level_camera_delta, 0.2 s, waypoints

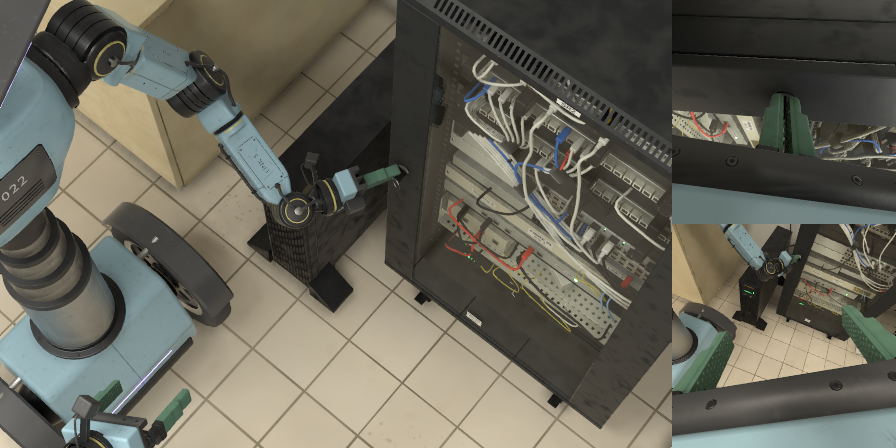R -297 1533 430, 41 51 75, 89 -39 -23, 110. L 68 1913 971, 91 9 41, 17 -98 -14, 4. Camera 2543, -2 91 41, 100 2 0

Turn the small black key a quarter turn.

R500500500 L502498501513500514496
